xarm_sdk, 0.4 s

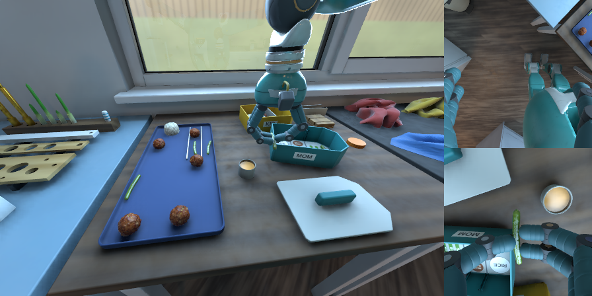R 283 -348 80, -7 -4 -100, 80 59 -8, 3, tips 0 -11 129, 12 9 130, -12 9 130. L 298 239 424, 0 0 -100, 0 -100 0, 126, tips 0 75 145, 12 -74 147, -12 -74 147. Base. Head -46 36. Camera 169 -63 266, 57 -58 -58, -72 -70 0
right.set_servo_cartesian([283.4, -347.7, 79.7, -175.3, -0.5, 126.1])
right.set_gripper_position(20)
right.move_thumb(0.0, -11.1, 128.9)
right.move_index(11.5, 9.1, 129.8)
right.move_middle(-11.5, 8.9, 130.2)
left.set_servo_cartesian([298.1, 238.9, 424.3, -180.0, -0.1, 0.0])
left.set_gripper_position(850)
left.move_thumb(0.0, 75.1, 145.4)
left.move_index(11.5, -74.1, 146.5)
left.move_middle(-11.5, -74.1, 146.5)
base.move(0.0, 0.0, 0.0)
head.move(-45.8, 35.6)

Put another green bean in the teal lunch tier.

right.set_servo_cartesian([245.0, -452.6, 79.4, -173.1, -0.5, 123.4])
right.set_gripper_position(0)
right.move_thumb(0.0, -9.5, 127.7)
right.move_index(11.5, 8.1, 128.8)
right.move_middle(-11.5, 7.1, 129.4)
left.set_servo_cartesian([298.2, 239.0, 424.3, -179.9, -0.1, 0.0])
base.move(-0.2, 0.0, 0.0)
